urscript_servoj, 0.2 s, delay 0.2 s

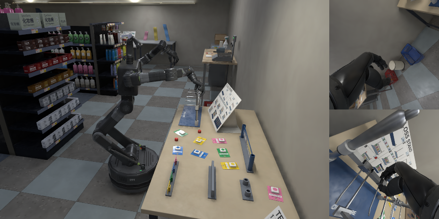R joints 105 18 -104 77 61 -93 64, 598 -157 178, -13 -43 -89, 97 -25 -2, 14, tips 15 31 124, 24 60 125, 7 59 125, -10 43 56, -22 42 51. L joints 98 71 -55 119 69 -101 12, 429 381 352, 14 46 -88, -96 28 0, 32, tips 15 -23 124, 24 -70 125, 6 -71 125, -10 -40 66, -21 -39 59. Torso joints 279. Base. Camera 186 -1940 827, 6 91 -40, 100 -6 1
servoj([1.8261, 0.3060, -1.8196, 1.3471, 1.0626, -1.6273, 1.1202]) # right
rq_move(219) # right
set_thumb([0.015, 0.031, 0.124]) # right
set_index([0.024, 0.060, 0.125]) # right
set_middle([0.007, 0.059, 0.125]) # right
set_ring([-0.010, 0.043, 0.056]) # right
set_little([-0.022, 0.042, 0.051]) # right
servoj([1.7022, 1.2316, -0.9531, 2.0699, 1.2098, -1.7671, 0.2045]) # left
rq_move(169) # left
set_thumb([0.015, -0.023, 0.124]) # left
set_index([0.024, -0.070, 0.125]) # left
set_middle([0.006, -0.071, 0.125]) # left
set_ring([-0.010, -0.040, 0.066]) # left
set_little([-0.021, -0.039, 0.059]) # left
set_torso([0.279])
set_base([0.000, 0.000, 0.0000])

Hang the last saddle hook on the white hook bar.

servoj([1.8135, 0.3055, -1.8239, 1.3478, 1.0518, -1.6213, 1.1291]) # right
rq_move(255) # right
set_thumb([0.016, 0.043, 0.121]) # right
set_index([0.023, 0.055, 0.124]) # right
set_middle([0.006, 0.053, 0.122]) # right
set_little([-0.021, 0.041, 0.051]) # right
rq_move(170) # left
set_ring([-0.010, -0.041, 0.066]) # left
set_base([0.000, 0.000, -0.0001])
